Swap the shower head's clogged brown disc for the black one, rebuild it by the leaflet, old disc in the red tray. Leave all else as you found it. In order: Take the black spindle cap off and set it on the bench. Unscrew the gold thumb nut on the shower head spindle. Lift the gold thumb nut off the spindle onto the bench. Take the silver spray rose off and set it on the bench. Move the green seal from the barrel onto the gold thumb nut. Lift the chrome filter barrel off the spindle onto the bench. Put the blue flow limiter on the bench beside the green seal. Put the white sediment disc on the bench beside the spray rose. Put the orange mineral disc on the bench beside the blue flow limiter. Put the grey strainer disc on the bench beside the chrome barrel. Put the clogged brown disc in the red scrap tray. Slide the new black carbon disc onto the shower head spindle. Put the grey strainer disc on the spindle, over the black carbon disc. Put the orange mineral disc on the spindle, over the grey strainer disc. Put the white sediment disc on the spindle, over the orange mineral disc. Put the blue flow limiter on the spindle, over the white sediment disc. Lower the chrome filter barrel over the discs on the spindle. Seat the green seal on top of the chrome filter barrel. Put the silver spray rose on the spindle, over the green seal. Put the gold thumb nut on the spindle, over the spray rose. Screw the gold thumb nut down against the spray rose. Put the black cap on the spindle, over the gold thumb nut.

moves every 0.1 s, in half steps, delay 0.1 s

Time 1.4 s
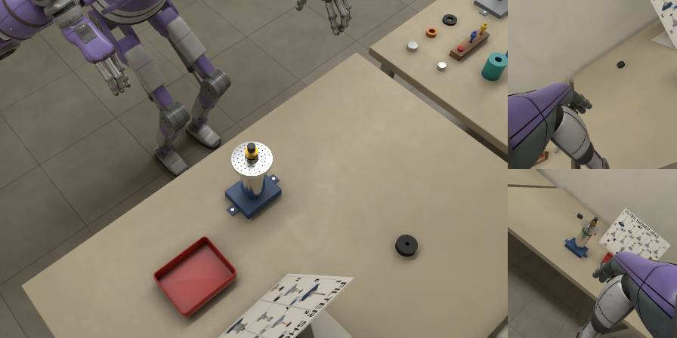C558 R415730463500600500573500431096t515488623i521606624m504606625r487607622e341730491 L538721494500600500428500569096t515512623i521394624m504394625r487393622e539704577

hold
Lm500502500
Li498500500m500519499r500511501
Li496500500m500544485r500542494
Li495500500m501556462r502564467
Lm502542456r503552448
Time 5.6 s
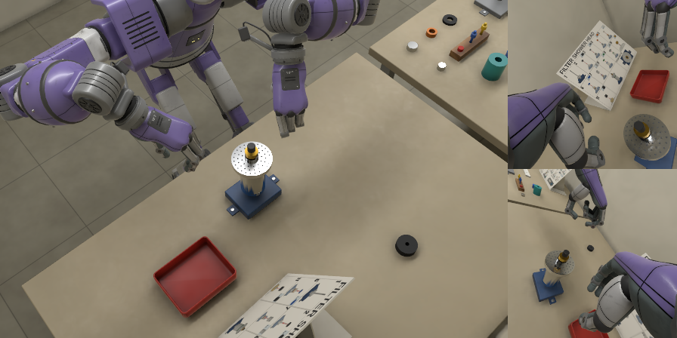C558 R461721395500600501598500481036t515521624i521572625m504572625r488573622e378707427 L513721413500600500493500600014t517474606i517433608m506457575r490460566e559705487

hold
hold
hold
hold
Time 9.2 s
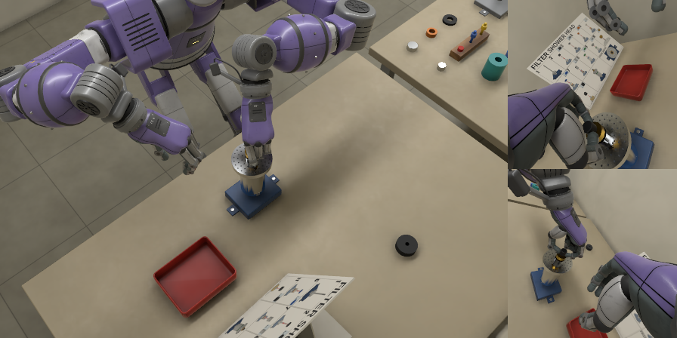C558 R461721396500600500598500481036t515521624i521572625m504572625r488573622e378707427 L498743413500600500493500600005t518468606i518439608m506456569r490460561e555716481

Lt500498499i501505498r500499498
Lt500495498i501508497m500499498r500499498
Lm500500497r500499497
Lt500494497i501509496m500500497
L500498500m500500497r500499498
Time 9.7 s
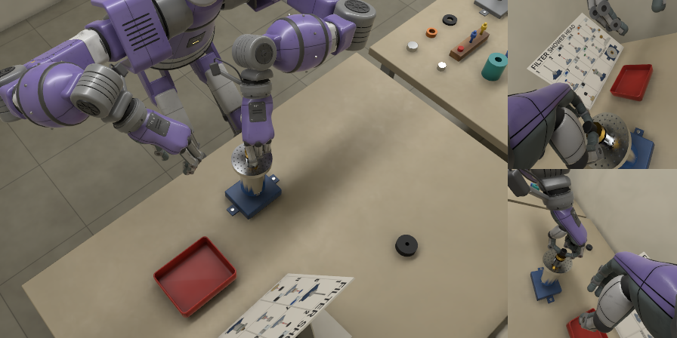C558 R461721396500600500598500481036t515521624i521572625m504572625r488573622e378707427 L498743413500600500493500600004t518468606i518440608m506456565r490458558e555716481

L500494500m500499498r500499498
L500490500
L500488500t500493497i502509496
L500486500t500492495i502510494
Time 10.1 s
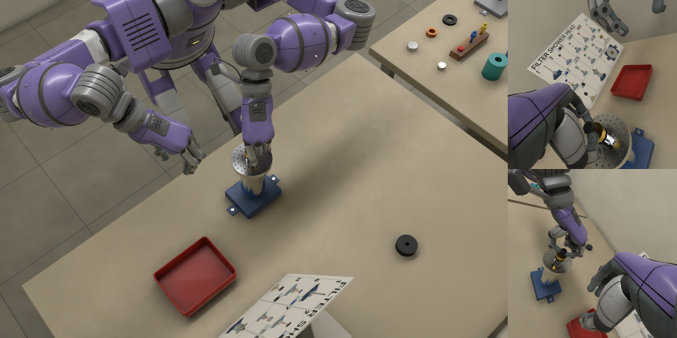C558 R461721396500600500598500481036t515521624i521572625m504572625r488573622e378707427 L498742413500600500493500600004t518467606i518441608m506455563r490457556e555715481

L500488500t501490495i503511494
L500494500t501495497i502508496m500500499
L500494500t501495498i501508496
L500494502
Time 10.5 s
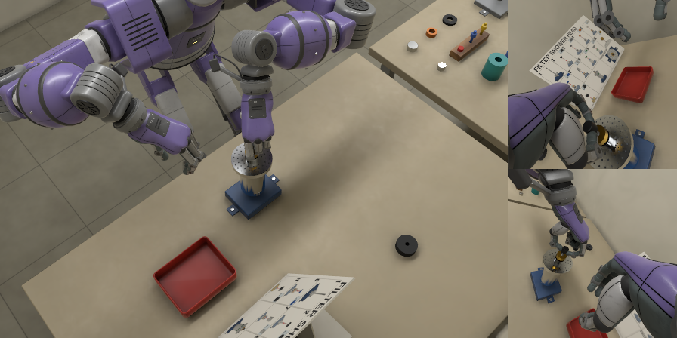C558 R461721396500600500598500481036t515521624i521572625m504572625r488573622e378707427 L498740413500600500493500600004t517467606i520441608m506455563r490457556e554714481

L500494502
L500494500
L500494498
L500496500
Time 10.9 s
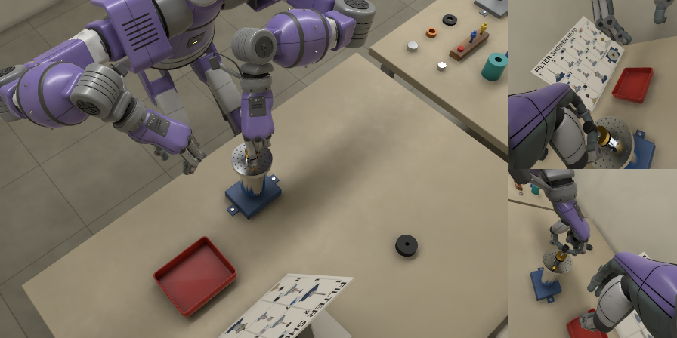C558 R461721396500600500598500481036t515521624i521572625m504572625r488573622e378707427 L498738413500600500493500600004t517467606i518441608m506455562r490457556e554713481

L500496500
L500496500
hold
hold
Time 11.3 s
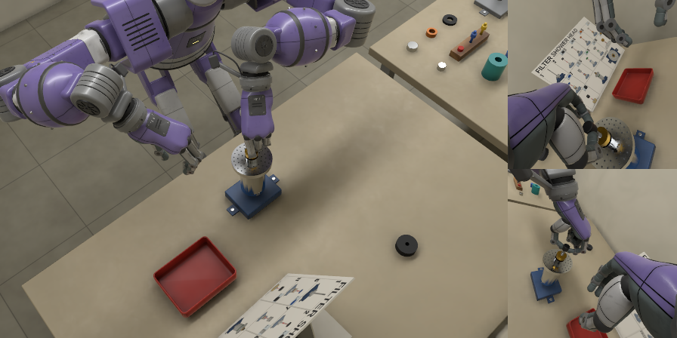C558 R461721396500600500598500481036t515521624i521572625m504572625r488573622e378707427 L498738413500600500493500600004t517467606i518441608m506455562r490457556e554713481

hold
R500490500 L509478503t501496498i501506497
R500480500 L523464505t501497498i501505497
R505472503 L550486513t501498499m500500501
R513472504500504500500 L571526518t500499499i501505498r500500501
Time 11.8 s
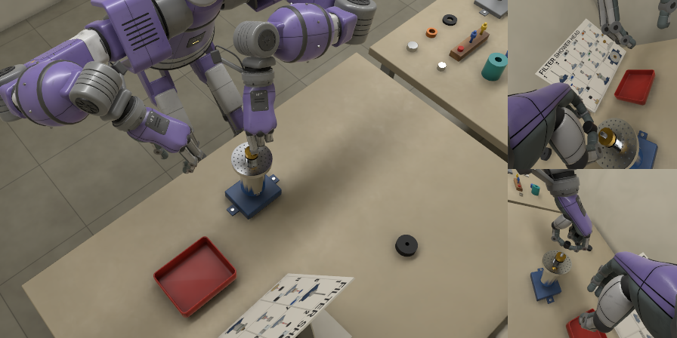C558 R461718396500600500598500481036t515521624i521572625m504572625r488573622e379705426 L501733414500600500493500600004t518467606i518440608m506455562r490457556e557712484

R524486509500510500500 L573560517i501504498m500500502e554542549
R530500512500516500500 L565580515m500500503r500501502e548546549
R535510515500518500500 L555588514r500501502
R539516518500520500500 L550592513t500500499i500504498m500501502r500501502
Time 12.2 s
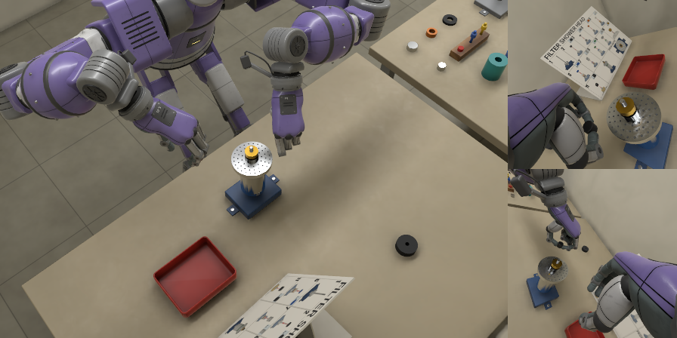C558 R466716398500600500596500472036t515521624i521572625m504572625r488573622e382703425 L516747418500600500493500600004t518467606i519440608m506455565r490458557e568722494

R541522518500522500500 L542598510m500501502r500501502
R543520518500520500500 L531600507
R543520518500520500500 L523606507
R541520518500520500500 L515602504e503548522
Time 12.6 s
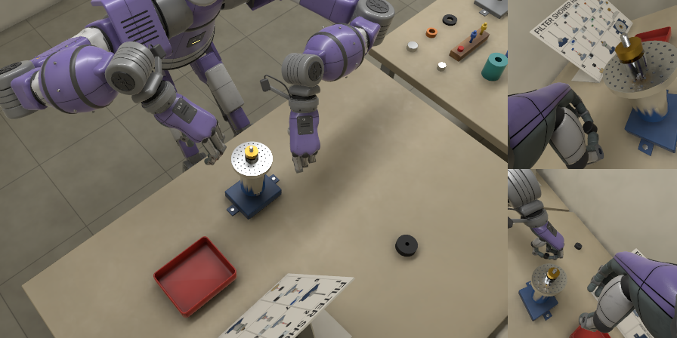C558 R475720402500600501591500458036t515521624i521572625m504572625r488573622e386700423 L524769420500600500493500600005t518468606i518440608m506456567r490459560e571735502

R541520518500520500500 L509598503e501542518
R541520518500520500500 L504586501
R541520520498520498500e534488487 L502564502
R541520520498520498500e538488486 L500538500
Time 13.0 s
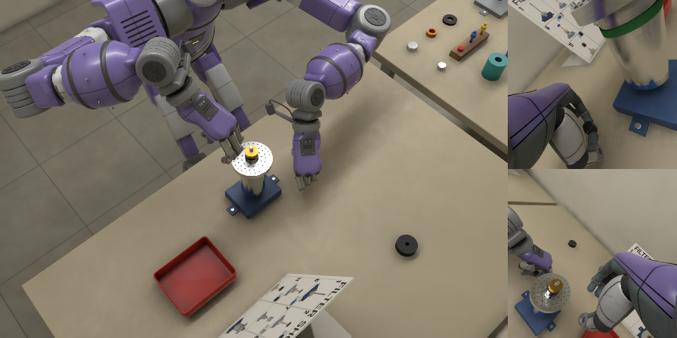C558 R484724406500600500583500444036t515521624i521572625m504572625r488573622e392697421 L526789421500600500493500600005t518468606i518440608m506456567r490459560e571744505

R539522518500520500500e541484488 L498516500
R535522515500520500500e537484490 L500504500i501503499
R526520512500514500500e529492492 L500500500i500501500
R518518509500508500500 Lt500501500i500499500
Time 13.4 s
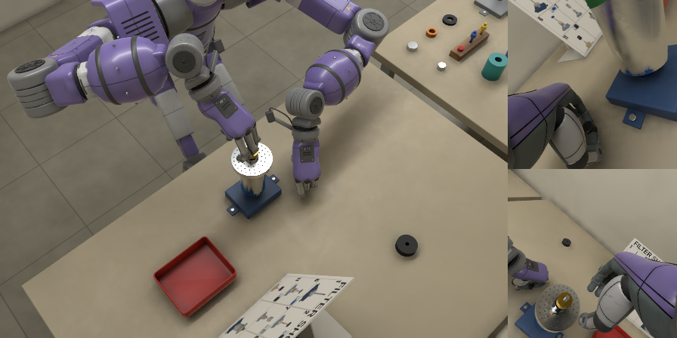C558 R492729410500600500574500433036t515521624i521572625m504572625r488573622e400694418 L526792421500600500493500600005t518468606i518440608m506456567r490459560e570745505

R513520508500504500500 Lt500502500
R511520506 Lt500503500i500498500
R509520505 Lt500503500i500497500
R505520505 L500498500t500505500i499493500m500500501r500500501
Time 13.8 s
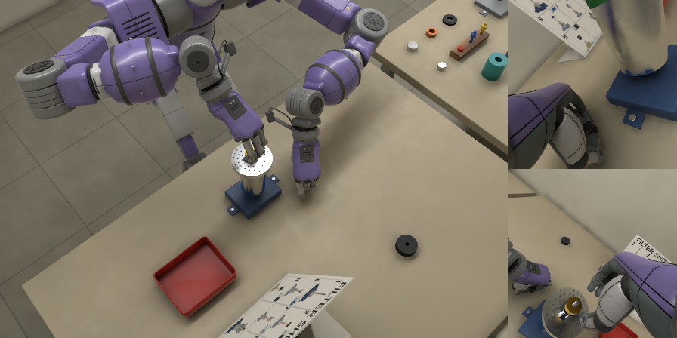C558 R495733412500600500572500431036t515521624i521572625m504572625r488573622e403694418 L526792421500600500493500600008t518471606i518439608m506456567r490459560e570745505

R505520505 L500486500t499503500i498492499m500500504r500501503
R505520505 L500470500i499495499m500500505r500501505
R505520503 L500448500i500499500m500500505
R503520504 L500434500r500500503
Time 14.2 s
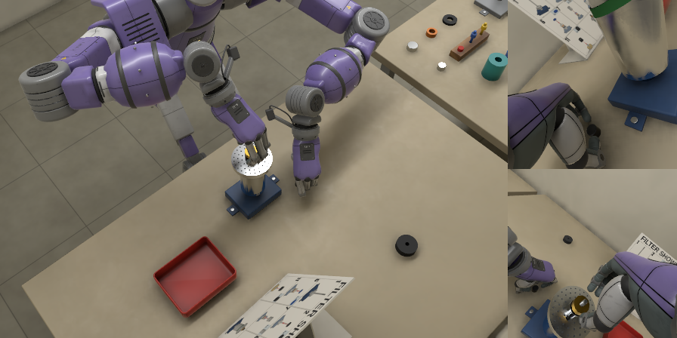C558 R496738413500600500572500431036t515521624i521572625m504572625r488573622e404695417 L526787421500600500493500600015t517474606i517431607m506457572r490460563e571742505

R503520504 L500440500m500500502
R503516504 L500454500i500501500r500500501
R502510502 L500474498
L500492500
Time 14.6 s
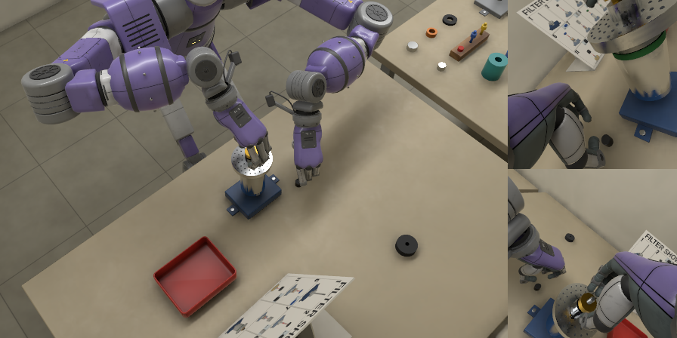C558 R497742413500600500572500431036t515521624i521572625m504572625r488573622e404696416 L526775421500600500493500600015t517474606i517432608m506457574r490460565e572737504

hold
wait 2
Lt501502504i499496506
Lt501512514i498485515
Lt500526518i498471516
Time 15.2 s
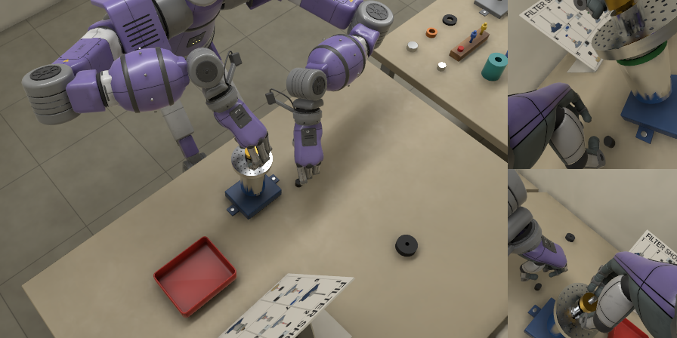C558 R497742413500600500572500431036t515521624i521572625m504572625r488573622e404696416 L526775421500600500493500600017t517475608i516430612m506457574r490460566e572737504

Lt500532513i499468509
Lt499526504
Lt498514499i501491499
hold
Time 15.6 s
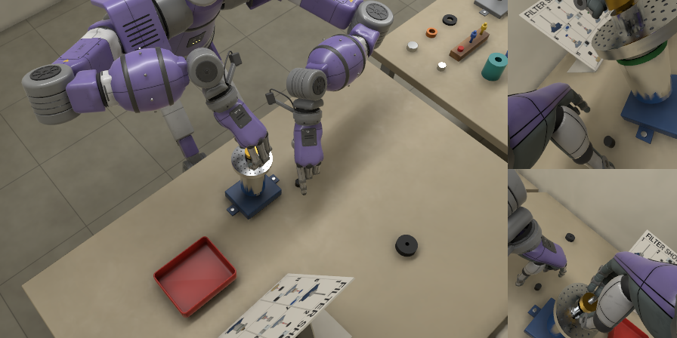C558 R497742413500600500572500431036t515521624i521572625m504572625r488573622e404696416 L526775421500600500493500600068t517509624i515396624m506457574r490460566e572737504

Lt498502499
Rt500503500i500497500m500497500r500497500 L500498500t499494501i500502501
Rt500505500i500495500m500495500r500495500 L500486500t499488501i499508501
R500500500500494500500i500495500m500495500r500495500 L500472500t500484501i500511501e504478497
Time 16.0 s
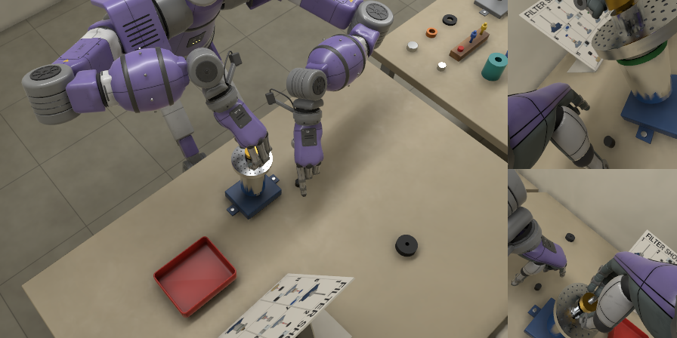C558 R497742413500600500572500431033t515523624i521571625m504571625r488571622e404696416 L526775421500600500493500600067t515509624i516396624m506457574r490460566e572737504

R500500502500458500500t500504500i500495500m500495500r500495500 L501460506499498504500t500487500i500512500
R500500500500420500500t500501500i500495500m500495500r500495500e467540499 L504452512499496508500t500488500i500513500
R500500500500402500500t500507498i500495499m500498499r500494500 L507450517498492514500t500487500i500514500
R500500500502400500500t501517495i500490497m500497498 L508454523495490519500t500485500i500514500
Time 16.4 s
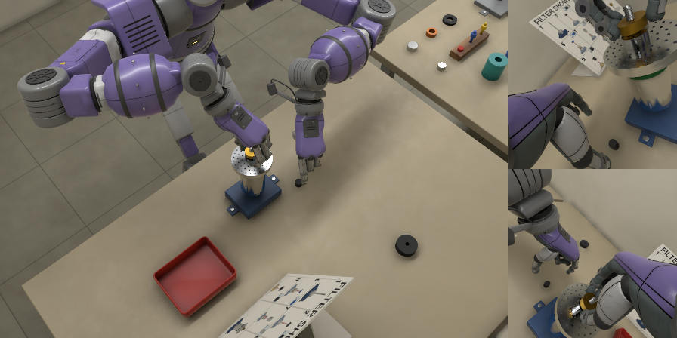C558 R497742413499600500593501464025t515526624i521567626m504565625r488565622e399702416 L526766422496600499491501600042t515491624i515412625m506457574r490460566e574732506

R500500500502400500500t502527490i499484494m500495497 L510458529495490521500i500513500
R500500500500402498500t501521493i499488496m500495498e532528483 L508458529495490523500t500498500i500503500
R502498500500436498500t500507499i500496499m500498500r500501500 L508458527495490523500t501491498i501510499m500500498r500500498
Rt500498501i500501501m500501501 L510458529495488523500t500499500i500503500m500500501r500500501
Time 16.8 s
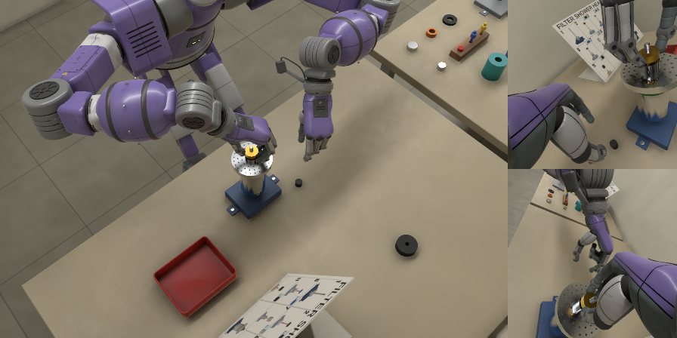C558 R497742414500600500595500532021t517529623i521566625m504565624r488562622e404707414 L527756428480598494483503598024t515480624i515425625m506457574r490460566e578731514

Rt499497500i500502500m500502500r500503500 L511458531495488523500t500496499i500506499m499500500r499500500
R502500498500500500500t499497500i500502500m500503500r500503500 L509458531495490523500t501486497i502515497m500500498r500499498
R510500470500506500500t499497500i500503500m500503500r500504500 L508458529493490523500t500498500i500502500m500499500r500500501
R516500445500514500500t499496500i500504500m500504500r500504500 L508458529493490523500t499505501i499495501m500500501r500500501
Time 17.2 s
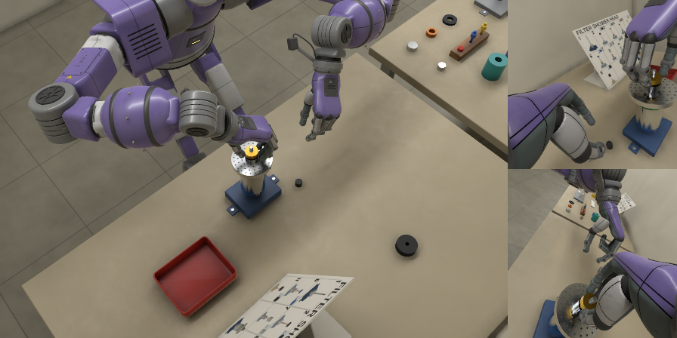C558 R497742413500600500593500537028t517525624i521568626m504567625r488565622e405707413 L529747434465593487474503596008t516470622i517437623m506457572r490459564e581731523

R498500470500516500500t499497500i500504500m500504500r500504500 L510458529495488523500t499510502i498490502m500500502
R468500519500516500500r500507500 L508460529495490523500e509488543
R461498563500518500500r500505500 L507458531495490523500
R473500589500518500500 L507458531495490521500
